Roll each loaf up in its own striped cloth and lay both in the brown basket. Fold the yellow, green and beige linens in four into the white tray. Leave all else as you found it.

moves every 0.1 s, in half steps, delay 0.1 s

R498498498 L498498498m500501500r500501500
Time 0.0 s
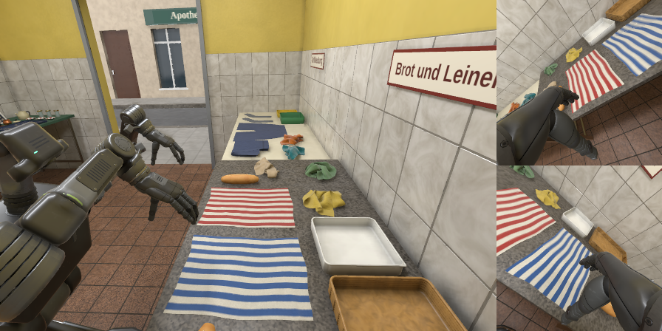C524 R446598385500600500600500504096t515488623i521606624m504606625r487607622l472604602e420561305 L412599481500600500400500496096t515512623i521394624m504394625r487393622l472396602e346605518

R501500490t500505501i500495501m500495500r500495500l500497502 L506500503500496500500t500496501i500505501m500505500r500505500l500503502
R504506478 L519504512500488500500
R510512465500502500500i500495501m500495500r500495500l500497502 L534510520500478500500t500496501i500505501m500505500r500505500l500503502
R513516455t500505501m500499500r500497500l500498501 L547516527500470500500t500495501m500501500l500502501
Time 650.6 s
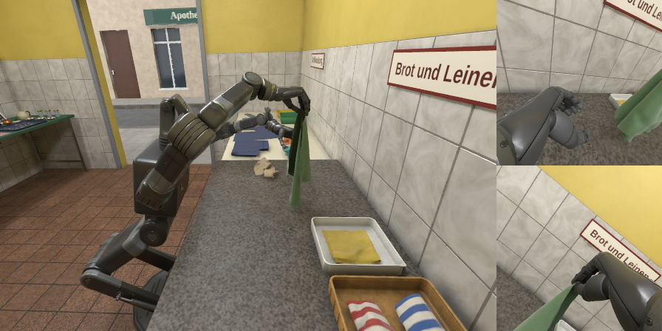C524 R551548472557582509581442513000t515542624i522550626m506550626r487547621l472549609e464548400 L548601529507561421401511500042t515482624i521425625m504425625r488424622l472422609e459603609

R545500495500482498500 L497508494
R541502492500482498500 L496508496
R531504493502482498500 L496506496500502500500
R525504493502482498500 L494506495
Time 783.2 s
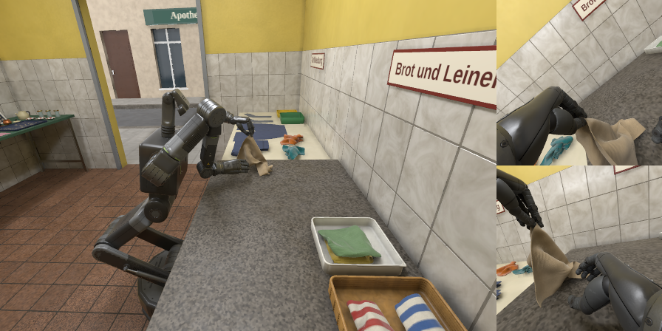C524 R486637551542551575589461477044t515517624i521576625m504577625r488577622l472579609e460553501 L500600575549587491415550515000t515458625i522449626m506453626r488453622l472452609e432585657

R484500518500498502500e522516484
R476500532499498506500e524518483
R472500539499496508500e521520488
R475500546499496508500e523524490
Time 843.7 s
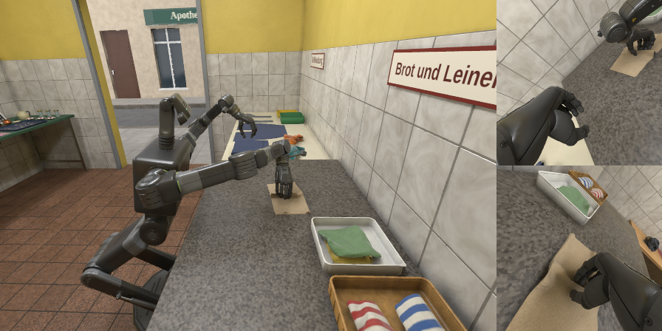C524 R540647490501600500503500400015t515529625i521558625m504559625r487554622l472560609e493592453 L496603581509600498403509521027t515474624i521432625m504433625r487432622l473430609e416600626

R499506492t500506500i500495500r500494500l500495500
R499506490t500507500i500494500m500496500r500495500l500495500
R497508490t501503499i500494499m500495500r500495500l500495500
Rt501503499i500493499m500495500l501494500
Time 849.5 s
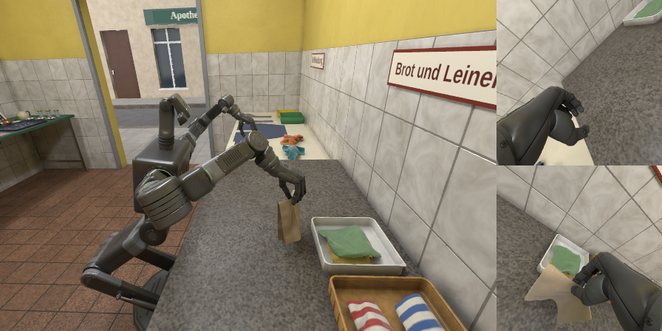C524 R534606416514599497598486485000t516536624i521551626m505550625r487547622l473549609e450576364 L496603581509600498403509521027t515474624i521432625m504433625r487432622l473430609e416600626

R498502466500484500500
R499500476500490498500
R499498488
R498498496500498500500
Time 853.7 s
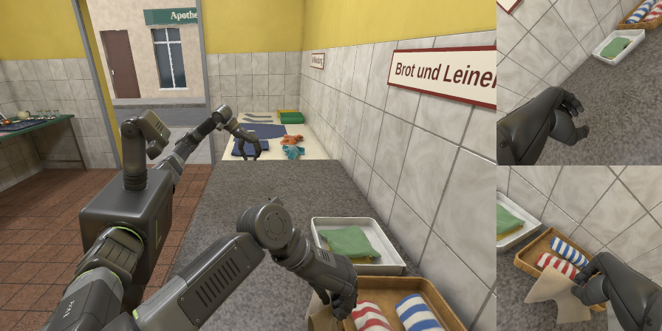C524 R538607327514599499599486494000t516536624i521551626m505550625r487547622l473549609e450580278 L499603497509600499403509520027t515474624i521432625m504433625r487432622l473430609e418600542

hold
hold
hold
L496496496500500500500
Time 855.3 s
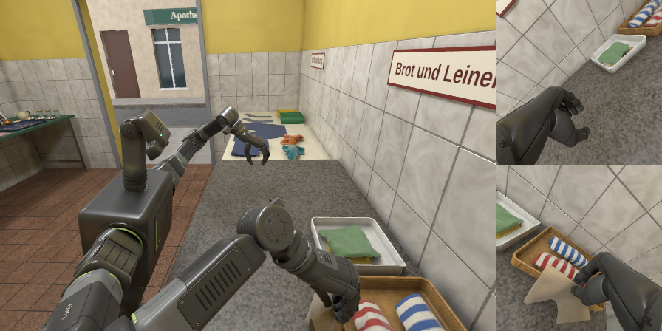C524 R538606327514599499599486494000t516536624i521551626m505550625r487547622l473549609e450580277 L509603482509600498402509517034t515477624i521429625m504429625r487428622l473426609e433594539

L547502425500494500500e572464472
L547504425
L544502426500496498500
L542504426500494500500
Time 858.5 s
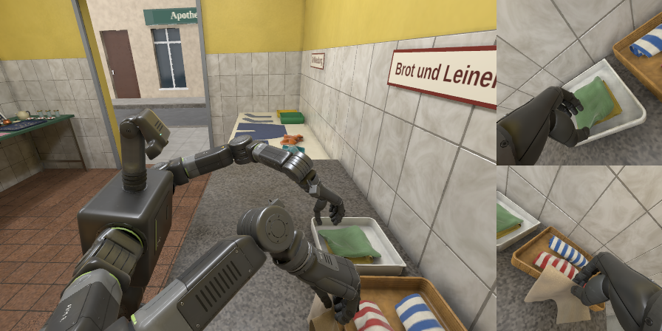C524 R538607327514599499599486494000t516536624i521551626m505550625r487547622l473549609e450580277 L561624411500600500400500491034t515478624i521429625m504429625r487428622l473426609e492584475

L502502502t500508500i500493500m500492500r500492500l500493500
L508506501t500513500i500487500m500487500r500488500l500488500
L512510499r500490499
L516512500500500498500i500494500
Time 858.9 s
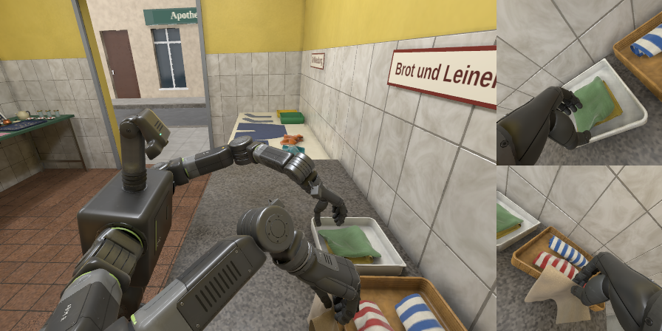C524 R538607327514599499599486494000t516536624i521551626m505550625r487547622l473549609e450580277 L563626410500600500400500491056t515488624i521417625m504417625r487417622l473415609e492585473

L518516500l500498500
L516520500498498496500e505508489
L514522502
L512522501
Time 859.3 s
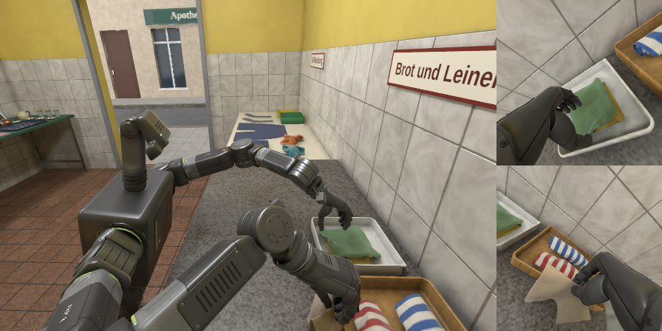C524 R538607327514599499599486494000t516536624i521551626m505550625r487547622l473549609e450580277 L567630410502600500401502490060t515491624i521416625m504416625r487416621l472413609e493587472

L506522501500500498500
L502524502
L500526502
L500528502
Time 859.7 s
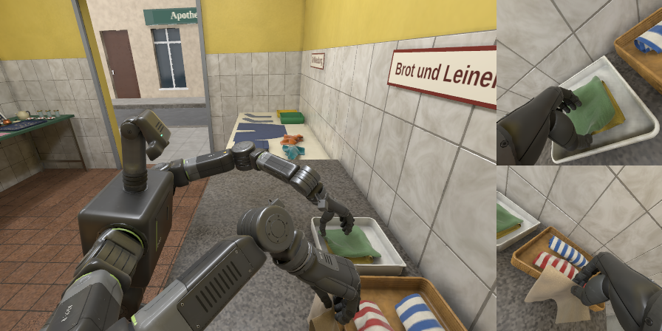C524 R538606327514599499599486494000t516536624i521551626m505550625r487547622l473549609e450580277 L568636410503600500401503490060t515491624i521416625m504416625r487416621l472413609e494590471

L498526502
L498524502
L498524502500498498500
L500520502
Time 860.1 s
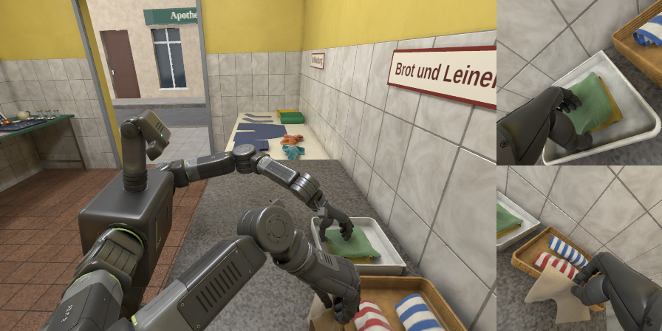C524 R538607327514599499599486494000t516536624i521551626m505550625r487547622l473549609e450580277 L569642410503600500401503489060t515491624i521416625m504416625r487416621l472413609e494593472

L502510502501500494500
L502500502499502490500
L500496502499500490500e500494504
L502494502501500490500
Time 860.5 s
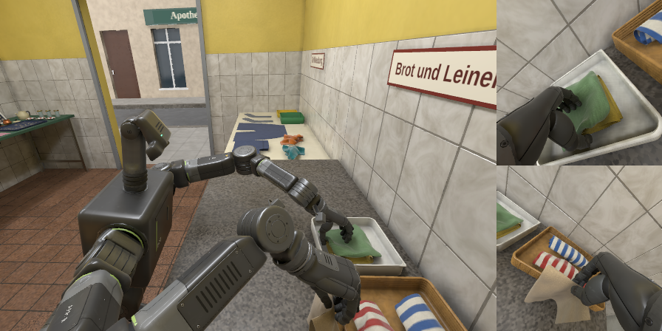C524 R538607327514599499599486494000t516536624i521551626m505550625r487547622l473549609e450580277 L569643410509600500401509490060t515491624i521416625m504416625r487416621l472413609e494594473

L504494502501500490500
L502492502501500490500
L502494502501500490500
L502494502501500490500
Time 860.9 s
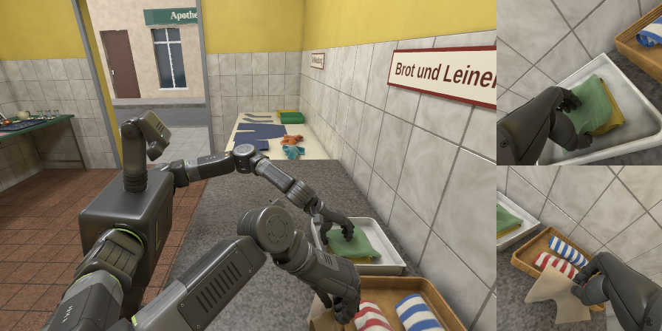C524 R538606327514599499599486494000t516536624i521551626m505550625r487547622l473549609e450580277 L571642410516599502402516490060t515491624i521416625m504416625r487416621l472413609e494593474

L502496502501500490500
L502496500501500490500
L502496502501500490500
L500496502499500490500
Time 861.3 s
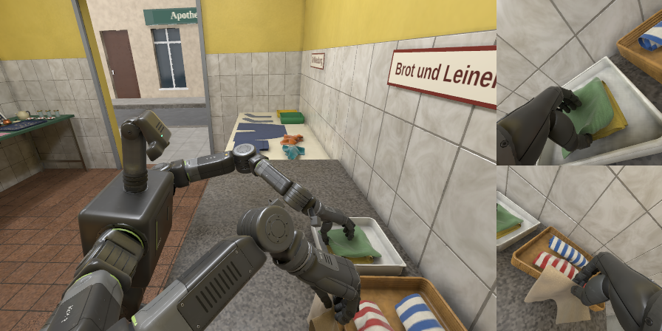C524 R538607327514599499599486494000t516536624i521551626m505550625r487547622l473549609e450580277 L572642410523597503403523490060t515491624i521416625m504416625r487416621l472413609e494593474

L500496502499500490500
L502496502501500492500
L502496502501500494500
L500496502501500494500
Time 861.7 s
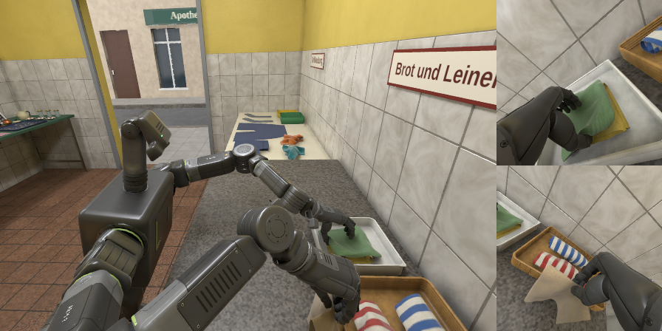C524 R538607327514599499599486494000t516536624i521551626m505550625r487547622l473549609e450580277 L573641410529596503405529490060t515491624i521416625m504416625r487416621l472413609e494594475

hold
hold
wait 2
Lt500495500i500503500m500503500r500504500l500504500
Lt500494500i500505500m500505500r500505500l500505500
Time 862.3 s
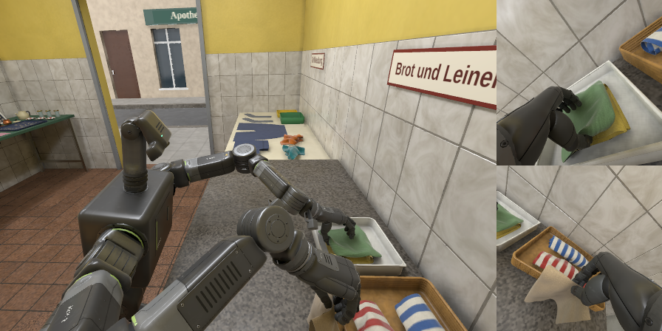C524 R538607327514599499599486494000t516536624i521551626m505550625r487547622l473549609e450580277 L573641410530595503405531490059t515490624i521416625m504416625r487416621l473414609e494594475

Lt500494500i500505500r500505500l500505500
L498498502t500495500i500505500m500505500r500505500l500505500
Lt500496500i500505500m500505500r500505500l500505500
Lt500496500i500505500m500505500r500505500l500505500
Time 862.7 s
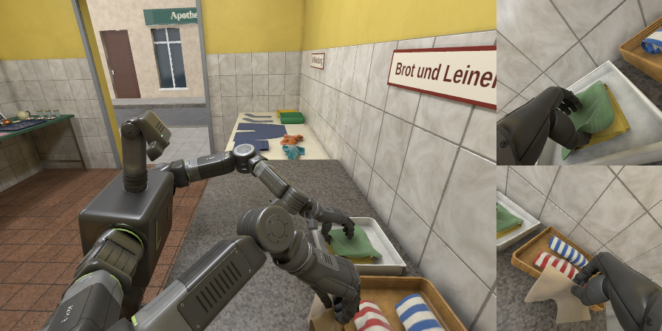C524 R538607327514599499599486494000t516536624i521551626m505550625r487547622l473549609e450580277 L573641410530595503405531490045t515483624i521423625m504423625r487423621l473421609e494594475

Lt500496500i500505500m500504500r500505500l500505500
Li500505500m500504500r500505500l500505500
Lt500496500i500505500m500504500r500504500l500505500
Lt500496500i500505500m500504500r500504500l500505500
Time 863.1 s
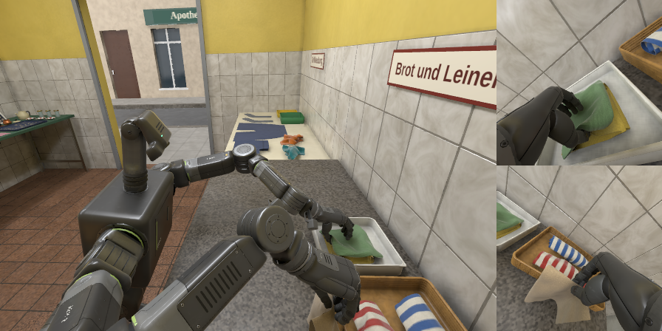C524 R538607327514599499599486494000t516536624i521551626m505550625r487547622l473549609e450580277 L573641410530595503405531490036t515480624i521429625m504428625r487429621l472428609e494594475

Lt500496500i500505500m500504500r500504500l500505500
Lt500496500i500505500m500504500r500504500l500505500
Lt500496500i500505500m500504500r500504500l500505500
Lt500496500i500505500m500504500r500504500l500505500
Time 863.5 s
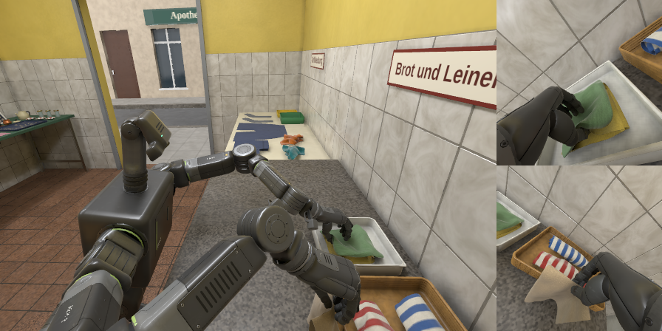C524 R538607327514599499599486494000t516536624i521551626m505550625r487547622l473549609e450580277 L573641410530595503405531490026t515475624i521436625m504433625r487434621l472434609e494594475

Lt500496500i500505500m500504500r500504500l500505500
Lt500495500i500505500m500504500r500504500l500505500
Lt500495500i500505500m500504500r500504500l500505500
Lt500495500i500505500m500504500r500504500l500505500
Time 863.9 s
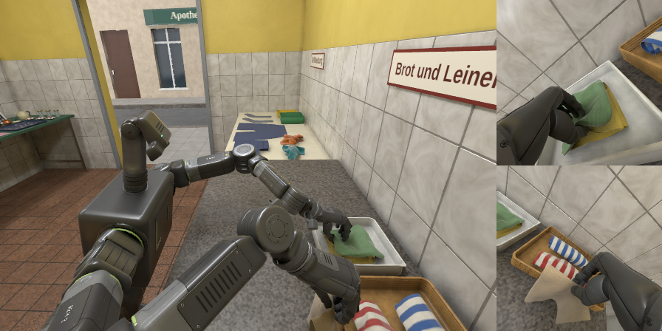C524 R538607327514599499599486494000t516536624i521551626m505550625r487547622l473549609e450580277 L573641410530595503405531490015t515470624i521442626m504438625r487439621l472440609e494594475

Lt500495500i500506500m500504500r500504500l500505500
Lt500495500i500506500m500505500r500504500l500505500
Lt500495500i500506499m500505500r500504500l500505500
Lt500495500i500506499m500505500r500505500l501506500
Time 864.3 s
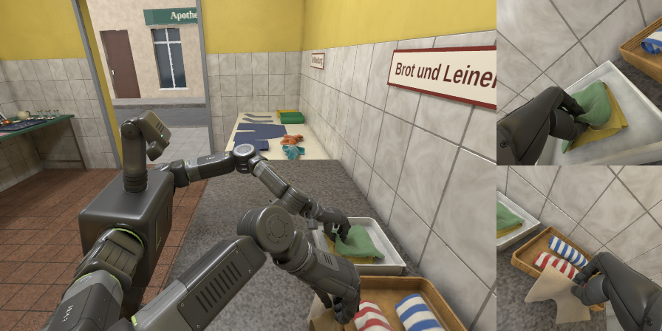C524 R538607327514599499599486494000t516536624i521551626m505550625r487547622l473549609e450580277 L573641410530595503405531490004t515465625i521448626m504444625r487444621l472446609e494594475

Lt500495500i500506499m500505500r500505500
Lt500494499m500505500r500505500
Lt500497499m500506499r500505500
Li499502499m500507499r500505500
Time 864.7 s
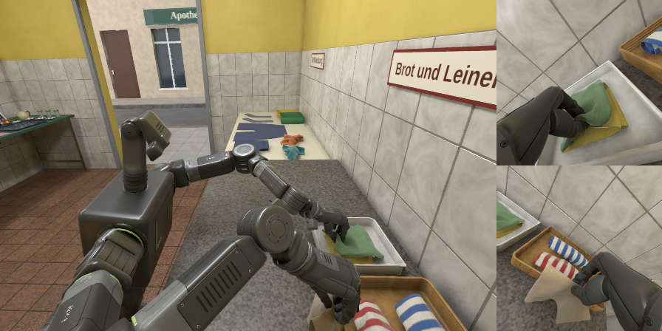C524 R538607327514599499599486494000t516536624i521551626m505550625r487547622l473549609e450580277 L573641410530595503405531490001t515464625i522449626m503448626r487450622l473451609e494594475

Lt501488496i499506498m501503498
Lt502474490i498513495m501505496
Lt504463483i498520491m501508494
Lt505462481i498521490
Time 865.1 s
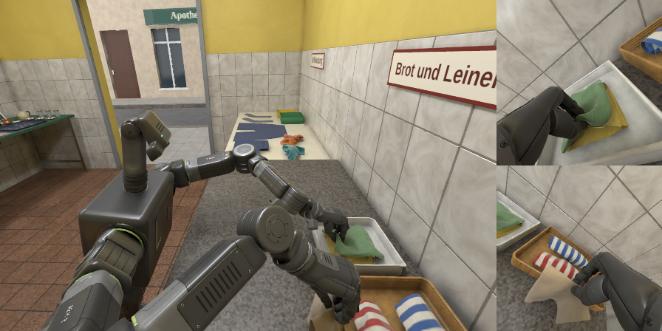C524 R538607327514599499599486494000t516536624i521551626m505550625r487547622l473549609e450580277 L573641410530595503405531490000t515463625i520448626m503448625r487453622l473451609e494594475

Li498521490m501510495
L496498502t505463481
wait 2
L498500502
L496500502
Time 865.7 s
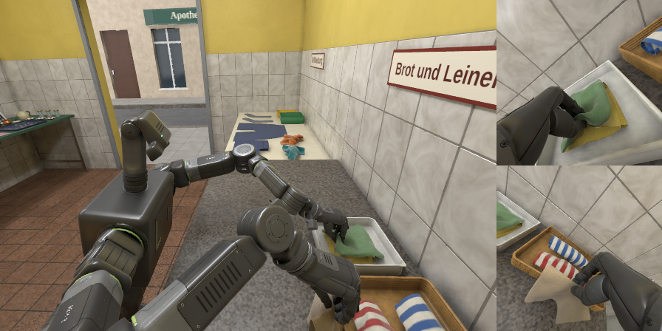C524 R538607327514599499599486494000t516536624i521551626m505550625r487547622l473549609e450580277 L573641410530595503405531490000t515463625i522448626m504448626r487453622l473451609e494594475

hold
hold
L496498502
L496500502
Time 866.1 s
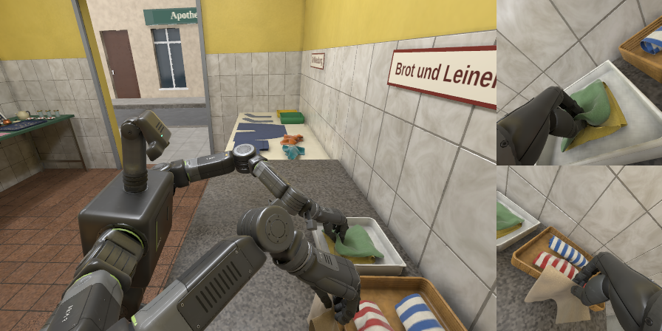C524 R538607327514599499599486494000t516536624i521551626m505550625r487547622l473549609e450580277 L572642410530595503405531490000t515463625i522448626m504448626r487453622l473451609e494594475

hold
hold
L496500502
hold
hold
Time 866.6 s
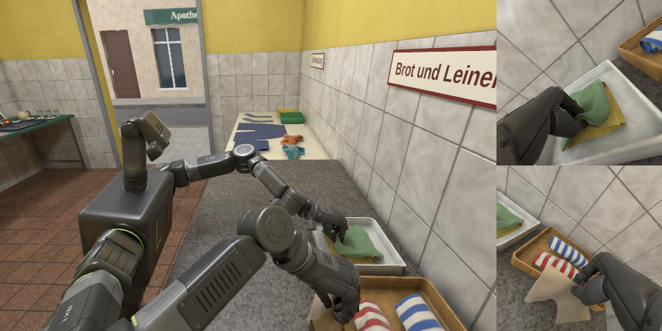C524 R538607327514599499599486494000t516536624i521551626m505550625r487547622l473549609e450580277 L572642410530595503405531490000t515463625i522448626m504448626r487453622l473451609e494594476

L498500502
L496500502
hold
L498500502
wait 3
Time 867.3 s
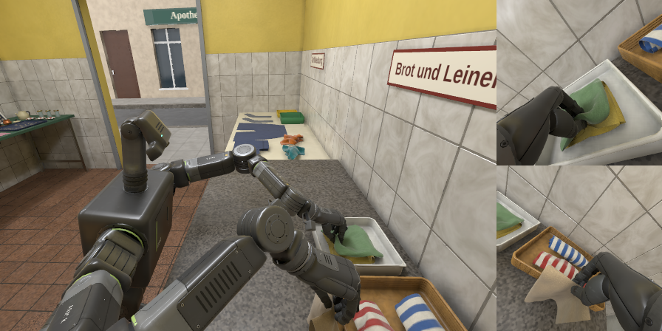C524 R538607327514599499599486494000t516536624i521551626m505550625r487547622l473549609e450580277 L571642410530595503405531490000t515463625i522448626m504448626r487453622l473451609e494594476

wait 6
L494498503500500502500
L490496503500500504500
L488490501499500506500
L486486500499500506500e498486498
L486480500500500504500e496482502
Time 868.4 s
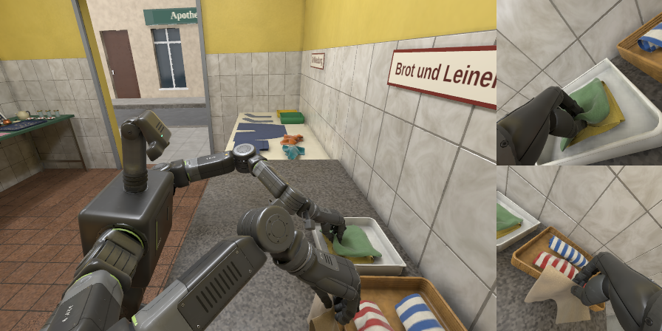C524 R538607327514599499599486494000t516536624i521551626m505550625r487547622l473549609e450580277 L570642410527596503404527490000t515463625i522448626m504448626r487453622l473451609e493593476

L490478501
L492476501
L496476502
L498478504
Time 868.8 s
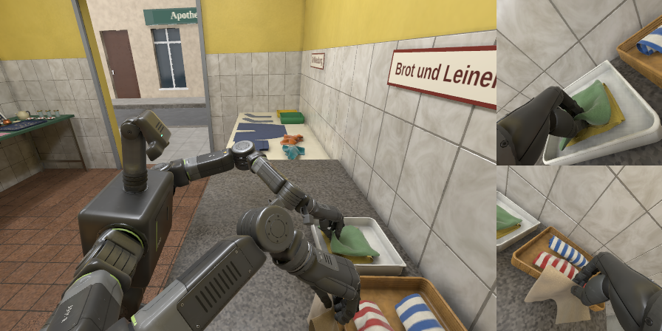C524 R538606327514599499599486494000t516536624i521551626m505550625r487547622l473549609e450580277 L568637410526597503404526490000t515463625i522448626m504448626r487453622l473451609e493590476

L498484502
hold
hold
L498496502
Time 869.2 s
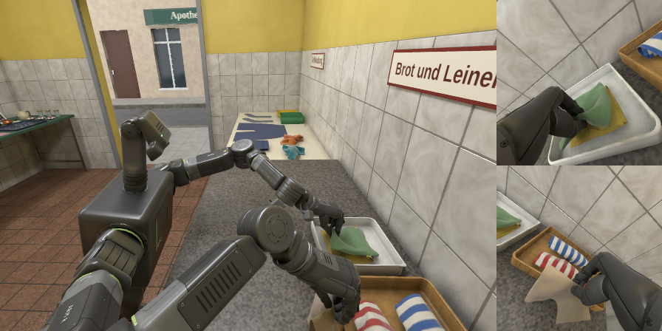C524 R538607327514599499599486494000t516536624i521551626m505550625r487547622l473549609e450580277 L568635410526597503404526490000t515463625i522448626m504448626r487453622l473451609e493589476

hold
L498494502
L504486502500500502500
L512472503
L518458502500502504500
L520448502498504504500
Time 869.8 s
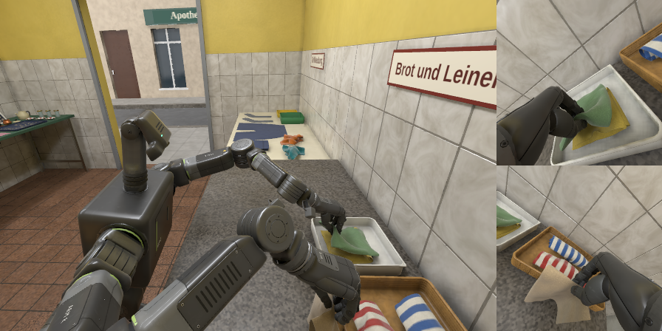C524 R538607327514599499599486494000t516536624i521551626m505550625r487547622l473549609e450580277 L570631410525597503404525490000t515463625i522448626m504448626r487453622l473451609e493587475

L518440502497504506500e496474485
L512438503499502506500
L506434503500502504500
L500436502499504506500
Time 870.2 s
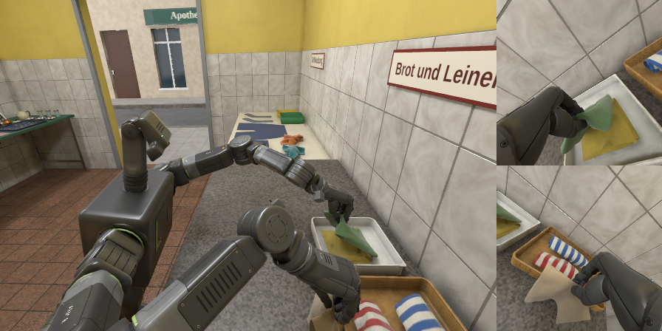C524 R538607327514599499599486494000t516536624i521551626m505550625r487547622l473549609e450581277 L573619410521598501402521492000t515463625i522448626m504448626r487453622l473451609e492582472

L496438504499502506500
L494438503499502506500
L492438501499502506500
L488438501499502508500
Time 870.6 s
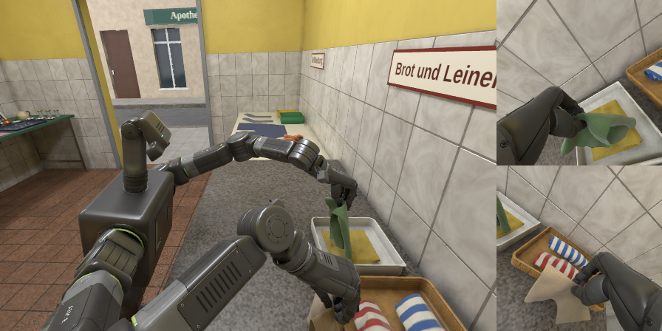C524 R538606327514599499599486494000t516536624i521551626m505550625r487547622l473549609e450581277 L573606410516599501401516494000t515463625i522448626m504448626r487453622l473451609e490577469

L478446502501504510500e488468485
L466458502501506512500e489470493
L453472503499504510500e491482511
L443488504499504510500
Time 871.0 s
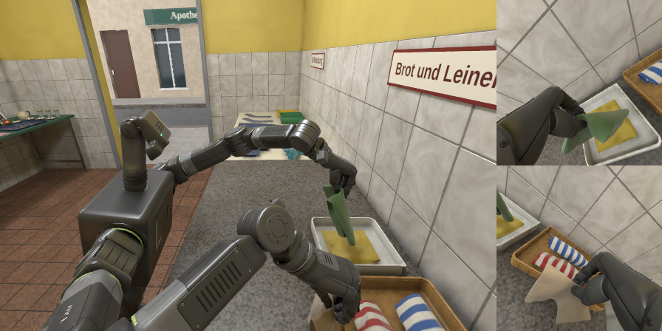C524 R538607327514599499599486494000t516536624i521551626m505550625r487547622l473549609e450581277 L567596410508600500400508497000t515462625i522448626m504448626r487453622l473451609e488572469

L439492503499504508500
L437494503501504508500
L437496501501504510500
L439500501501504510500
